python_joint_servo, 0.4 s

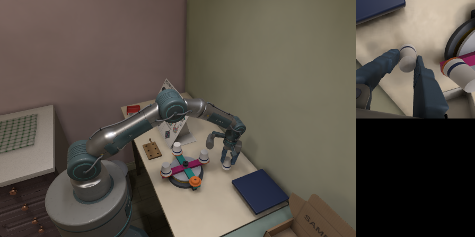R joints -10 58 68 4 59 -62, 689 134 78, -10 4 -99, -94 34 11, 38. Torso joints 212. Base. Camera 305 -670 1022, 13 78 -61, 99 -16 0
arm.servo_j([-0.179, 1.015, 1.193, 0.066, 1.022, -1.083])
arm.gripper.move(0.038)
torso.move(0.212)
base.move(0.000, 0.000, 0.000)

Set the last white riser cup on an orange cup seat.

arm.servo_j([-0.148, 0.824, 1.482, 0.097, 0.908, -0.858])
arm.gripper.move(0.036)
